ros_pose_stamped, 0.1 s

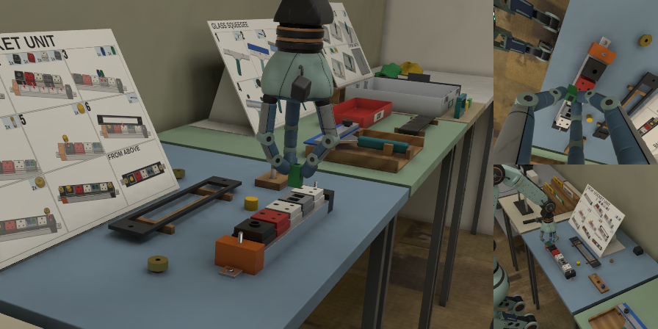R 328 -11 926, 0 -2 -100, 100 -9 0, 11, tips 0 -23 146, 7 5 146, -6 5 146. Base. Camera 28 751 1145, 42 -87 -26, -89 -45 6
pose: {position: {x: 0.3282, y: -0.0112, z: 0.9258}, orientation: {x: 0.737, y: 0.676, z: -0.007, w: 0.007}}
gripper: {position: 0.0107}
thumb: {thumb_x: 0.0000, thumb_y: -0.0233, thumb_z: 0.1462}
index: {index_x: 0.0072, index_y: 0.0046, index_z: 0.1456}
middle: {middle_x: -0.0065, middle_y: 0.0050, middle_z: 0.1459}
base: {forward: 0.0000, left: 0.0000, turn_left: 0.000}

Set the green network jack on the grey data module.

pose: {position: {x: 0.3297, y: -0.0159, z: 0.9253}, orientation: {x: 0.747, y: 0.665, z: -0.007, w: 0.007}}
gripper: {position: 0.0000}
thumb: {thumb_x: 0.0000, thumb_y: -0.0139, thumb_z: 0.1423}
index: {index_x: 0.0015, index_y: -0.0017, index_z: 0.1414}
middle: {middle_x: -0.0006, middle_y: -0.0010, middle_z: 0.1417}
base: {forward: 0.0000, left: -0.0001, turn_left: 0.000}
